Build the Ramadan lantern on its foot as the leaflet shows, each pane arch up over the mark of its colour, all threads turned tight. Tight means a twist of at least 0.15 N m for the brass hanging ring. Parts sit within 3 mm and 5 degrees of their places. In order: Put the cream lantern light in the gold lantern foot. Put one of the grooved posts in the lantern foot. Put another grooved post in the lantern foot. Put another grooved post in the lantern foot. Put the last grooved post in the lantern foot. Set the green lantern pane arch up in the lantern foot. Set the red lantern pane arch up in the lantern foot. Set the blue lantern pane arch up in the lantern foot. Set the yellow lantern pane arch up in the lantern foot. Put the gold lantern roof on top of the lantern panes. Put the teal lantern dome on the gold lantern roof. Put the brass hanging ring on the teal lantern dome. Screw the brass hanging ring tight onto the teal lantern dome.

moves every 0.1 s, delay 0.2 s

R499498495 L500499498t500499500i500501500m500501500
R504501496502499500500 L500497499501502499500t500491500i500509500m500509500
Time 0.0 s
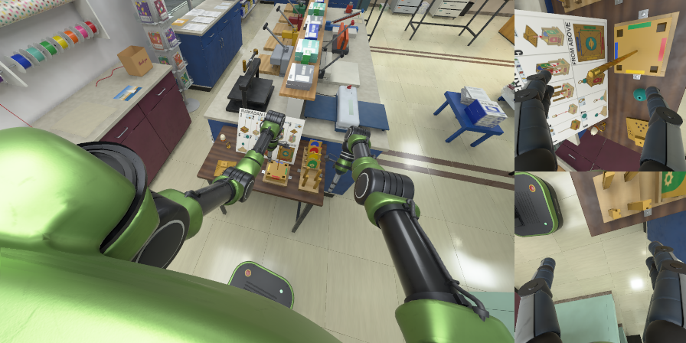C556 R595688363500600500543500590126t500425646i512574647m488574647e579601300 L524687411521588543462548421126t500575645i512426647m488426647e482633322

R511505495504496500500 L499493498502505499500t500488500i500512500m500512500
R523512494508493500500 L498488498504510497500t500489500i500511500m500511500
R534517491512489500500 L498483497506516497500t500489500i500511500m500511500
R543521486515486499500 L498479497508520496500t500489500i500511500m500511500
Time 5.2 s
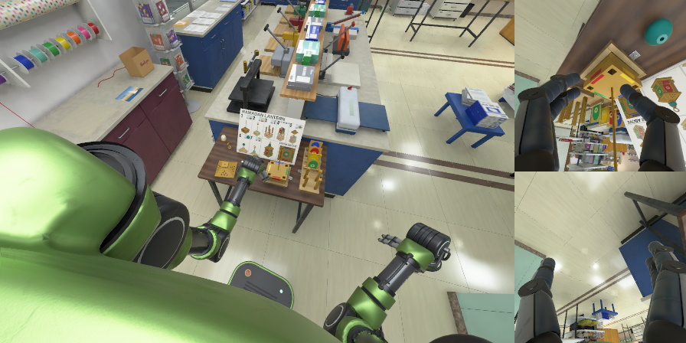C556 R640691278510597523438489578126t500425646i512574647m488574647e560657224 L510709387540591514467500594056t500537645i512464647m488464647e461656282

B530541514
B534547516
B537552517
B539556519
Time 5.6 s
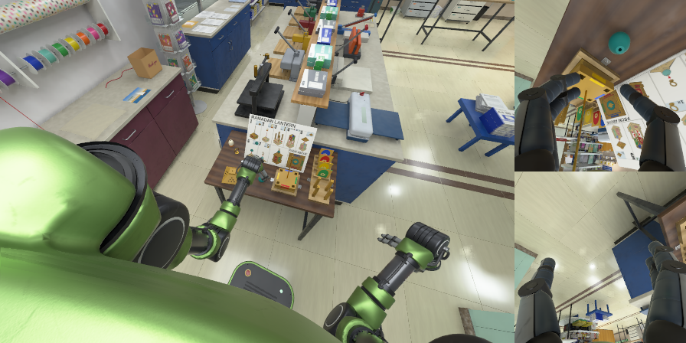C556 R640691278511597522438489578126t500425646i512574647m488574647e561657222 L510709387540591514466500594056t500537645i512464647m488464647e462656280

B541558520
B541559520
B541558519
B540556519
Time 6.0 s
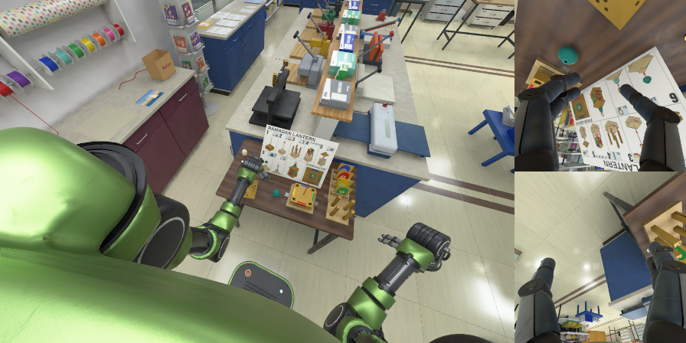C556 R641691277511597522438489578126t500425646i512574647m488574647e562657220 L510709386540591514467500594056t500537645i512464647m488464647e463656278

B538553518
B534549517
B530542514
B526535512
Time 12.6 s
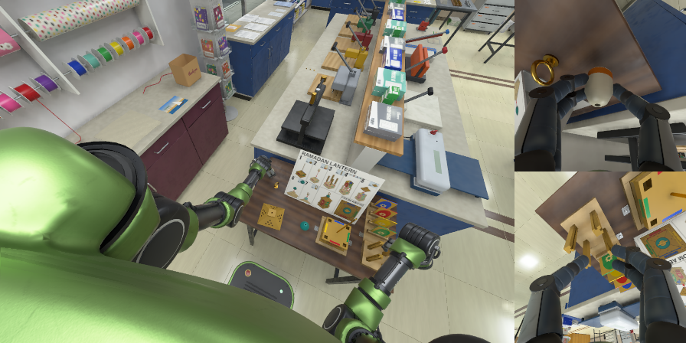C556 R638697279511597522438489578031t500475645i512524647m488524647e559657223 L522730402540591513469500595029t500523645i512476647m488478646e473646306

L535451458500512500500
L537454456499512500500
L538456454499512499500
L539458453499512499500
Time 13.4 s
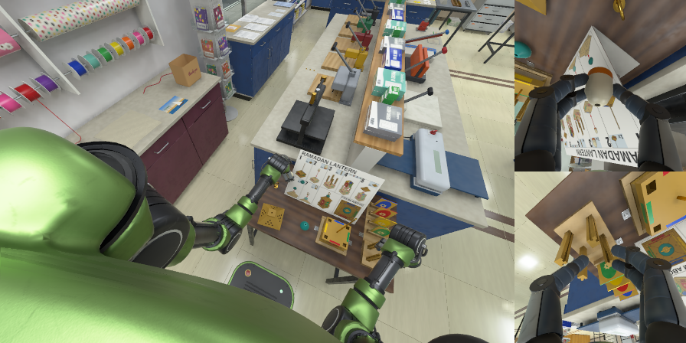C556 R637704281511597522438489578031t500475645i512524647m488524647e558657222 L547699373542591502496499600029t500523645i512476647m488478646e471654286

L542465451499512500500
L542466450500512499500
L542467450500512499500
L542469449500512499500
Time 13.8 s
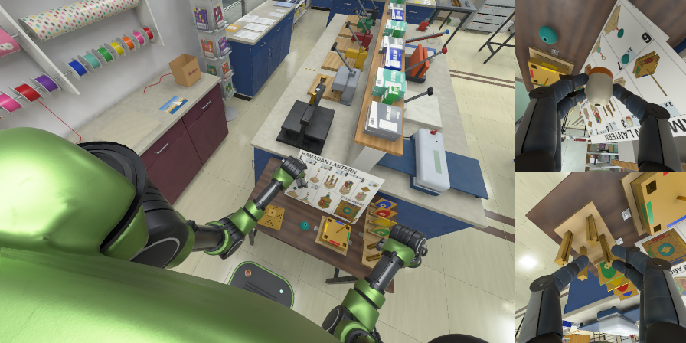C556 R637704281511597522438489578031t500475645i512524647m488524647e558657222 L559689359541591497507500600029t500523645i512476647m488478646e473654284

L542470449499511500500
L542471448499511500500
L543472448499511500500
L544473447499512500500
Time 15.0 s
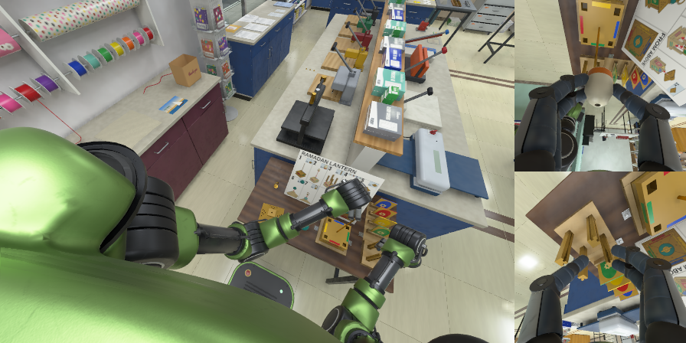C556 R636704281511597522438489578031t500475645i512524647m488524647e558657222 L599668312538591483541500591029t500523645i512476647m488478646e493648280

hold
L498499500500500499500
hold
hold
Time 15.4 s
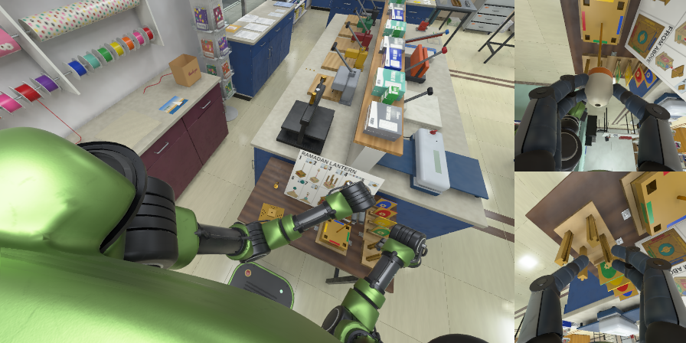C556 R636704281511597522438489578031t500475645i512524647m488524647e558657222 L600668310538591482543500590029t500523645i512476646m488478646e495647279

L502501497499500501500
L504503495499500502500
L505503495
hold
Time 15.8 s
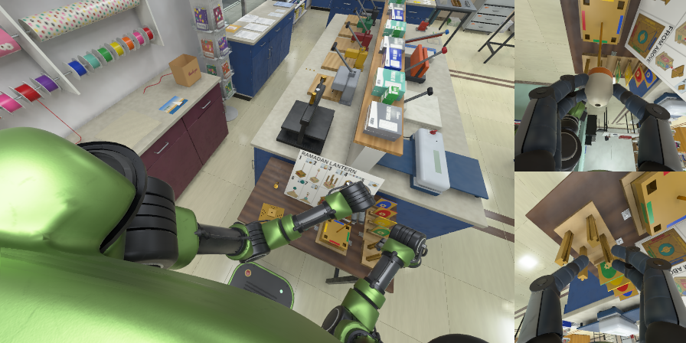C556 R637704281511597522438489578031t500475645i512524647m488524647e558657222 L600668310538591482542501591029t500523645i512476646m488478646e494647279

L500500498
hold
hold
hold
hold
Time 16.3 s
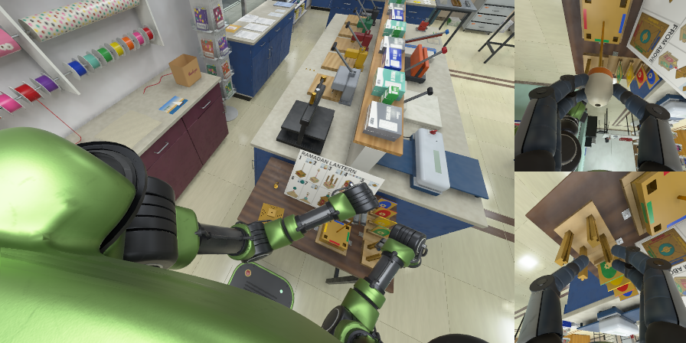C556 R636704281511597522438489578031t500475645i512524647m488524647e558657222 L602669309536591481542502591029t500523645i512476646m488478646e496647279

hold
L498502500
L498504500
L498506500
L498506500
L498506500
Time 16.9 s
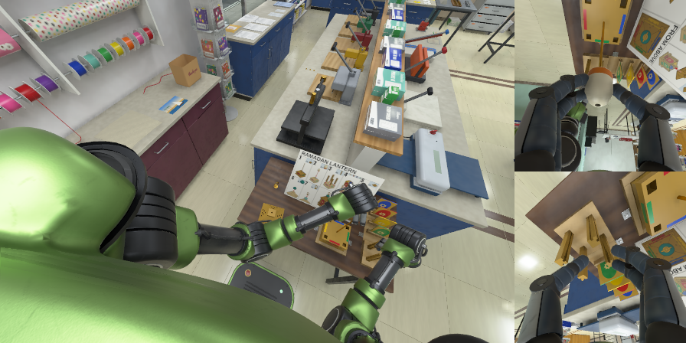C556 R636704281511597522438489578031t500475645i512524647m488524647e558657222 L602670309536591481543502591029t500523645i512476646m488478646e496647279

L499506500
hold
L500502499
L499500499
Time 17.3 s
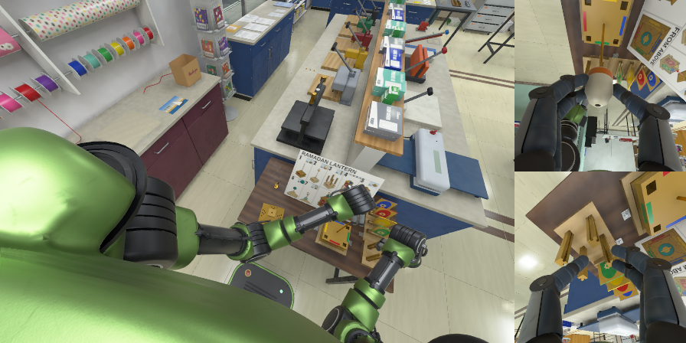C556 R637704281511597522438489578031t500475645i512524647m488524647e558657222 L602672309536591481542502591029t500523645i512477646m488478646e495647279

hold
hold
L499509500
L499521500
L498537499
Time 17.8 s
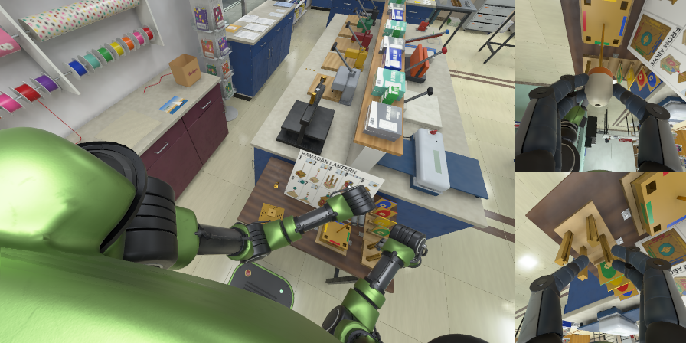C556 R637704281511597522438489578031t500475645i512524647m488524647e558657222 L602673309536591481542502591029t500523645i512477646m488478646e495647279

L498546499
L498553499
L499555499
L499556500
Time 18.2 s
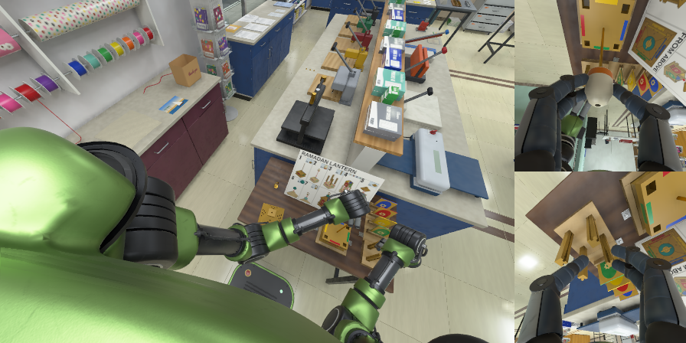C556 R637704281511597522438489578031t500475645i512524647m488524647e558657222 L602682309536591481543502590029t500523645i512477646m488478646e493648278

L499556500
L498557500
L499555499
L499550499
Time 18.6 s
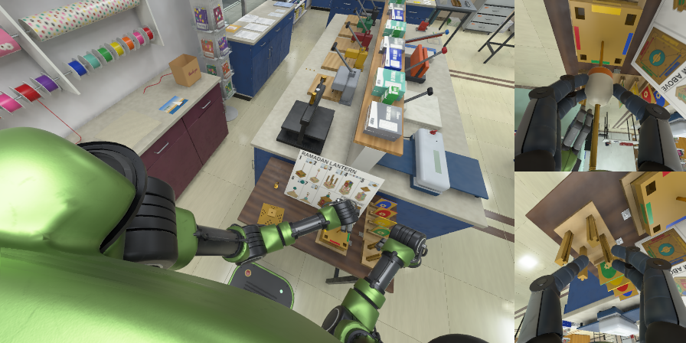C556 R637704281511597522438489578031t500475645i512524647m488524647e558657222 L602703309536591481543502590029t500523645i512477646m488478646e492649278

L499543499
L499533499
L499523499
L499513499
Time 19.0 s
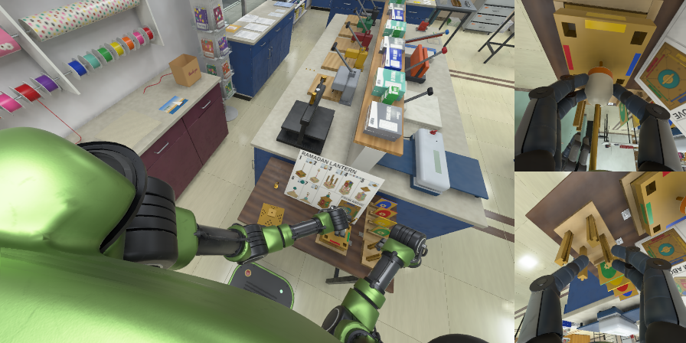C556 R637704281511597522438489578031t500475645i512524647m488524647e558657222 L602717309536591481543502590029t500523645i512477646m488478646e493648278

hold
hold
hold
Lt500489497i500511497m500510497
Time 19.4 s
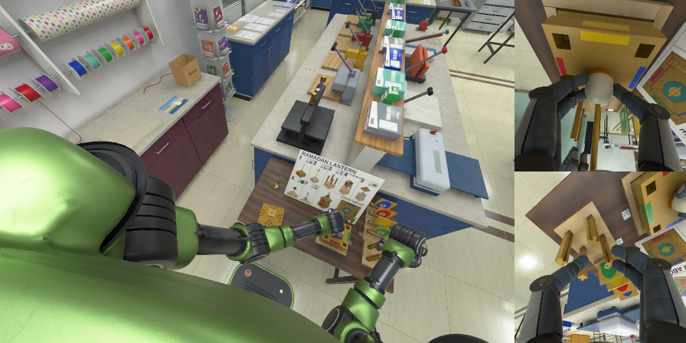C556 R637704281511597522438489578031t500475645i512524647m488524647e558657222 L601724309536591481543502590029t500523645i512477646m488478646e495647279

Lt500496499i500504499m500503499
Lt500501500i500499500m500499500
Lt500502500i500498500m500498500
Lt500503500i500497500m500497500
Lt500504500i500496500m500496500
Lt500511500i500490500m500489500
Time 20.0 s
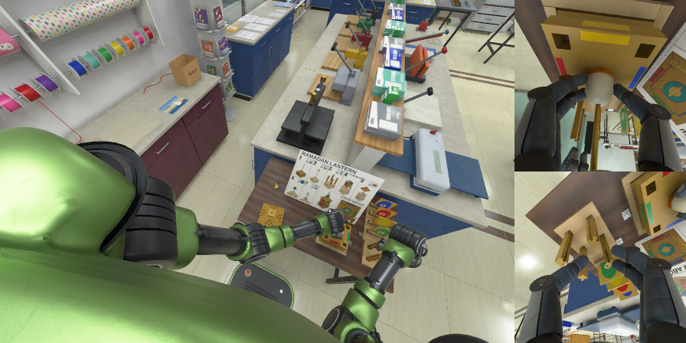C556 R637704281511597522438489578031t500475645i512524647m488524647e558657222 L602724309536591481543502591032t500525645i512475647m488477646e495647279

Lm500490500
Lm500492500
hold
R499500499 L498498500
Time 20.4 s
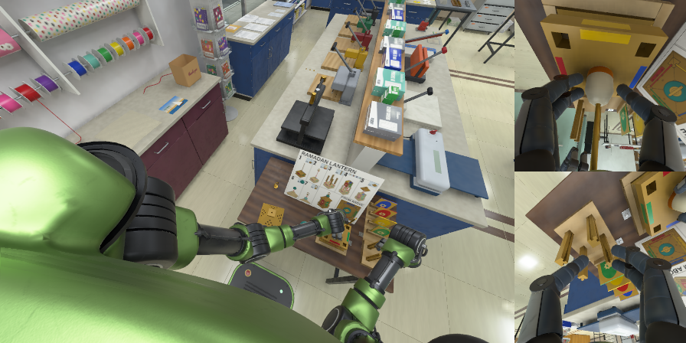C556 R637704281511597522438489578031t500475645i512524647m488524647e558657222 L602724309536591481542502591052t500535645i512466647m488467646e495647279

R498504496499499500500 L495490502
R498510493 L491480504
R497517493 L485467506
R497522495500500500500 L477459508
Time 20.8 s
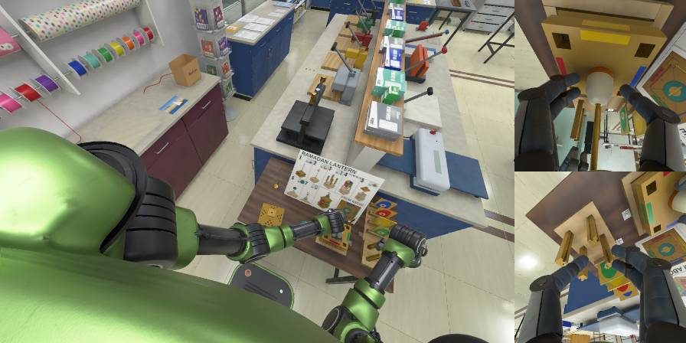C556 R636705281510597522437489577031t500475645i512524647m488524647e557657222 L601722309536591481542502591055t500537645i512464647m488464646e493648278

R498522497 L462463507500498500500
R498519498 L446474506500496500500
R499511499 L433488504499494501500
L428497502499494500500
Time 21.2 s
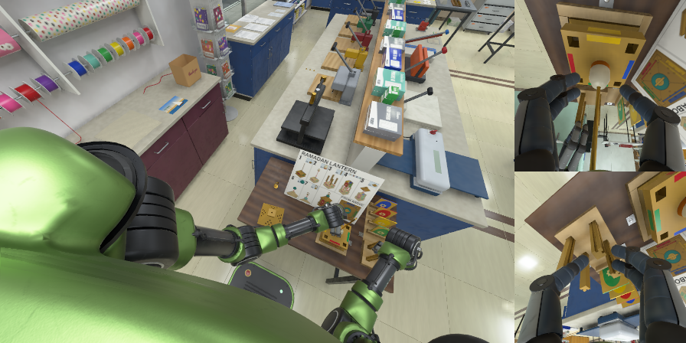C556 R636711279510597521437489577031t500475645i512524647m488524647e556657221 L595712312537591482542501591055t500537645i512464647m488464646e486651277

L429503501499494500500
L434506500500495500500
L447506500500496501500
L461504499500497501500
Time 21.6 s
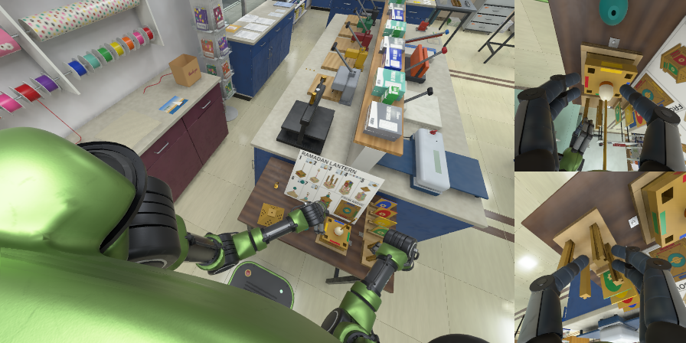C556 R636714279510597522437489577031t500475645i512524647m488524647e557657221 L574709313538591483536502593055t500537645i512464647m488464646e467656272

L477502499
L489501499500499500500
hold
hold
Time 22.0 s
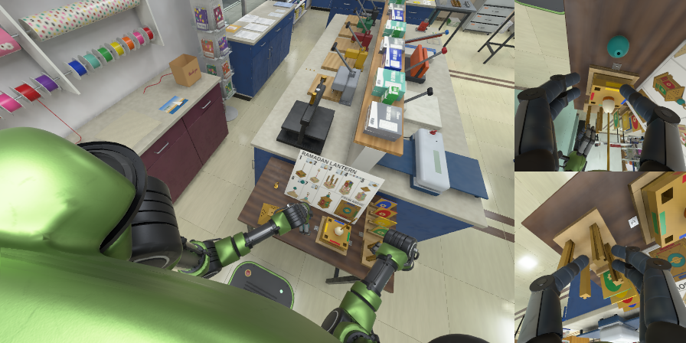C556 R637714279510597522437489577031t500475645i512524647m488524647e557657221 L560711313538591485532502595055t500537645i512464647m488464646e455657267

hold
Rt500508501i500494501
hold
Rt500509500i500494500
Rt500507499i500492499
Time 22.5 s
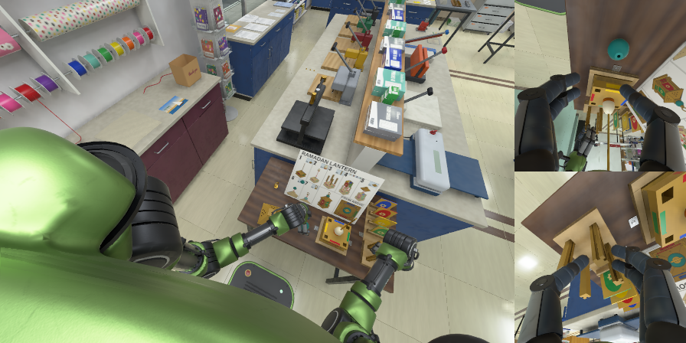C556 R636714279510597522437489577030t500476646i512523647m488524647e557657221 L559711313538591485532502595055t500537645i512464647m488464646e454657266

Ri500493499
Rt500503500
Rt500503500i500495499
Rt500504500i500492499
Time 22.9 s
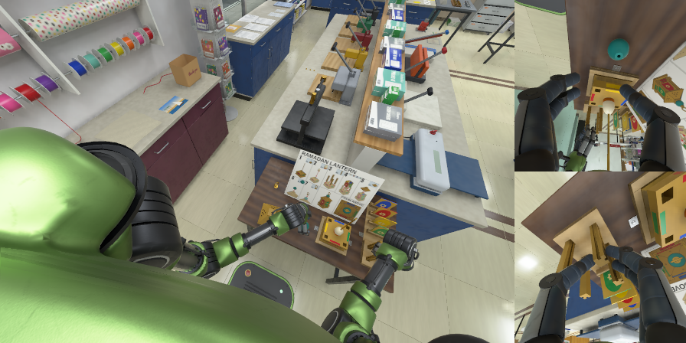C556 R636714279510597522437489577016t500486646i512515647m488524647e557657221 L559711313538591485532502595055t500537645i512464647m488464646e455657266

Rt500506499i500491498
Rt500506498i500490497
Rt500507497i500489496
Rt500507496
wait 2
R499489500
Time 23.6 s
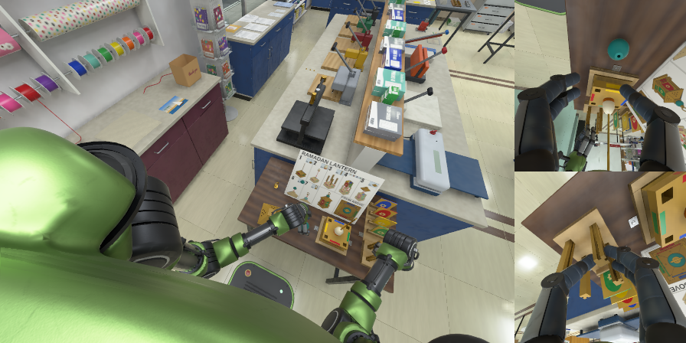C556 R636714279510597522437489577014t500487646i512513648m488524647e557657221 L559711313538591485532502595055t500537645i512464647m488464646e455657266

R499477500
R500462502500495500500
R501452504500490500500
R502445508500483500500
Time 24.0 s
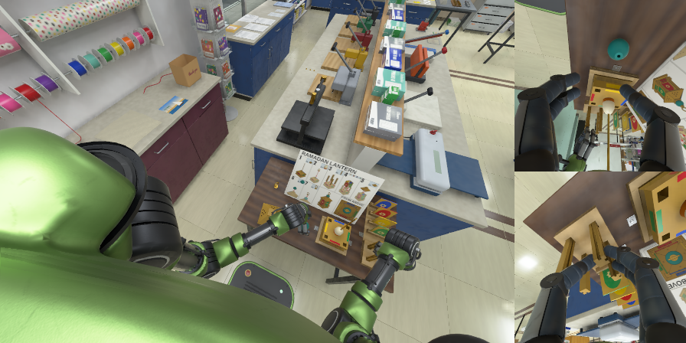C556 R636710279510597522437489577014t500487645i512513648m488524647e557657221 L559711313538591485532502595055t500537645i512464647m488464646e454657266

R502441511500478500500
R501439514500476500500
R499438517500475500500
R496439520500474500500
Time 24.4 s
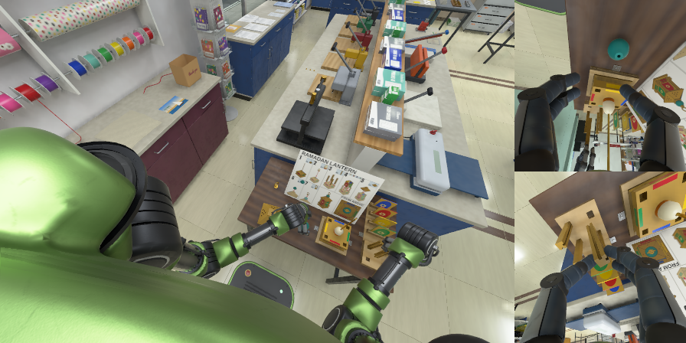C556 R637693282506597523424489564014t500488645i512513648m488524647e558657223 L559711313538591485532502595055t500537645i512464647m488464646e455657266

R493441525500474500500
R489446530500474500500
R484453536500474500500
R477465542500474500500
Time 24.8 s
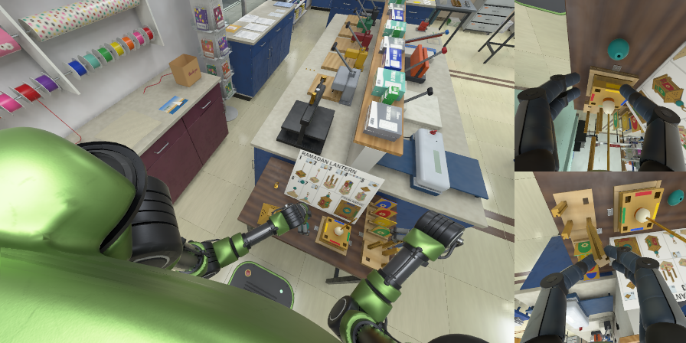C556 R636673289499597524409490540014t500488645i512513648m488524647e564656228 L559711313538591485532502595055t500537645i512464647m488464646e454657266

R471477546500475501500
R465494547501475501500
R463508546501475501500
R461521542501474500500
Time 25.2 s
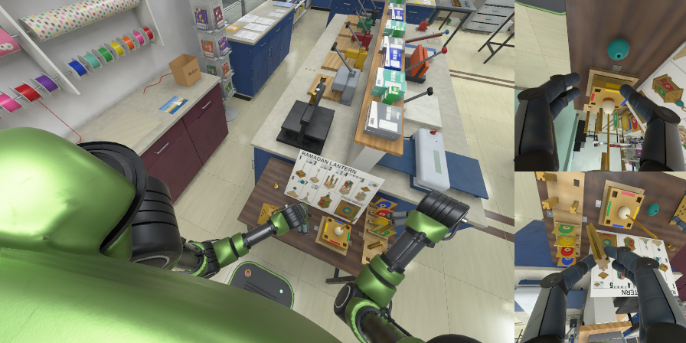C556 R627662305491597522401489509014t500488645i512513648m488524647e570654238 L559711313538591485532502595055t500537645i512464647m488464646e454657266

R461529539501474500500
R462536534501474500500
R463541530501475500500
R463545525501475501500
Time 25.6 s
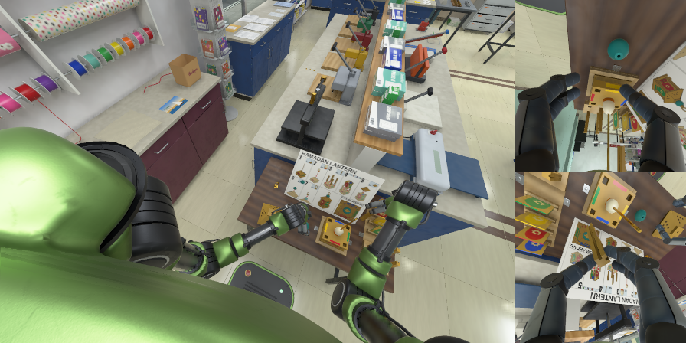C556 R617669317486597519402489484014t500488645i512513648m488524647e567654239 L559711313538591485532502595055t500537645i512464647m488464646e454657266

R463547520501475500500
R464548513501475500500
R466546507501477500500
R473538501501481500500
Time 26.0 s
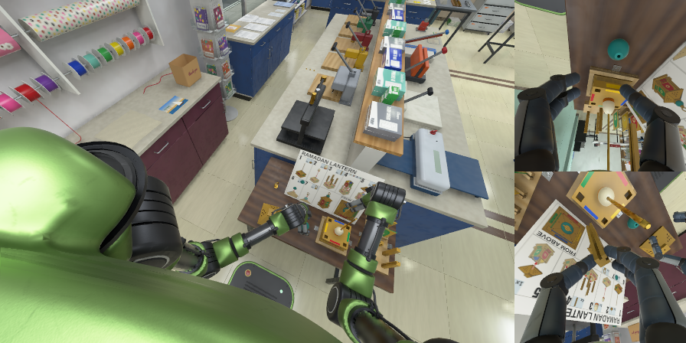C556 R603685325481597513412489454014t500488645i512513648m488524647e563655236 L559711313538591485532502595055t500537645i512464647m488464646e454657266

R480528497501486501500
R488516496
hold
hold
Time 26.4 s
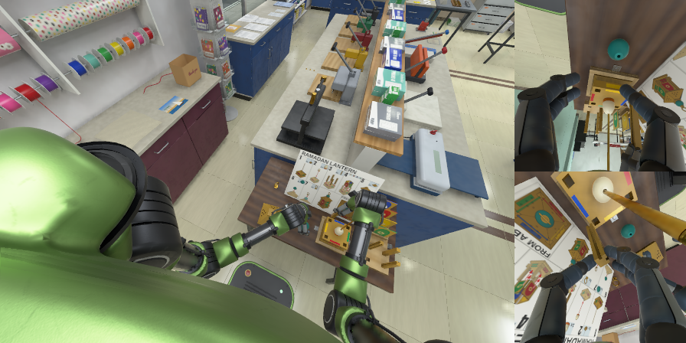C556 R597695326478597510421489439014t500488645i512513648m488524647e561656232 L559711313538591485532502595055t500537645i512464647m488464646e455657266

hold
hold
R500499500497499501500
R500499500494499502500
R500498501492498502500
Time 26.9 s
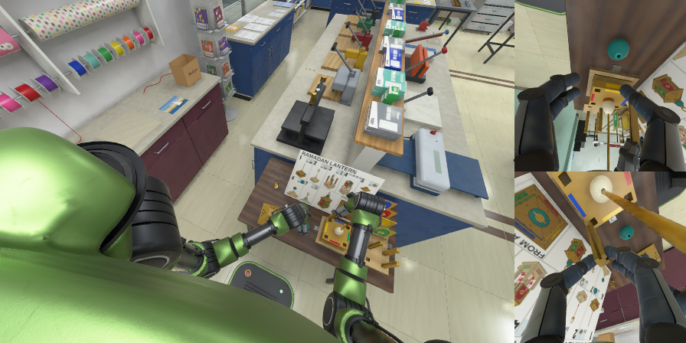C556 R596697325478597510422489438014t500488645i512513648m488524647e560656231 L559711313538591485532502595055t500537645i512464647m488464646e455657266

R500499501493499502500
R500499501495499502500
hold
R499499499
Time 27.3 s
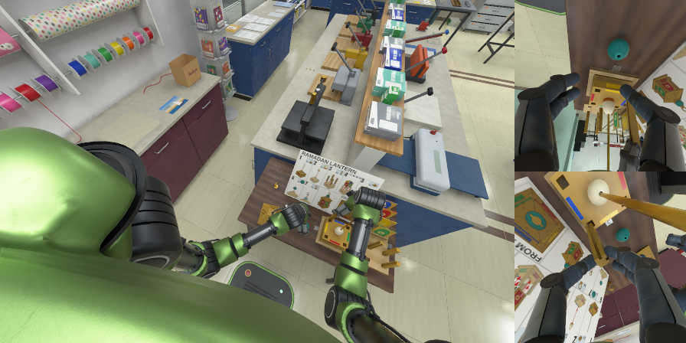C556 R596697326475597503424482438014t500488645i512513648m488524647e562656235 L559711313538591485532502595055t500537645i512464647m488464646e454657266

hold
hold
R499502498
R500505497500501499500
